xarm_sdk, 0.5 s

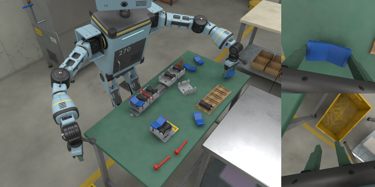R 490 -637 88, 0 0 -100, 88 -47 0, 32. L 558 548 47, 1 0 -100, -3 -100 0, 93. Base. Camera 1202 -788 1150, -57 44 -69, 63 77 -3
right.set_servo_cartesian([490.5, -636.6, 88.2, -179.9, -0.2, 61.7])
right.set_gripper_position(248)
left.set_servo_cartesian([557.6, 547.7, 46.7, -179.9, -0.5, -1.9])
left.set_gripper_position(718)
base.move(0.0, 0.0, 0.0)

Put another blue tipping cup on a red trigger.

right.set_servo_cartesian([490.1, -636.8, 88.2, -179.9, -0.2, 61.7])
left.set_servo_cartesian([522.7, 441.4, 134.3, -180.1, -0.3, -15.5])
left.set_gripper_position(672)
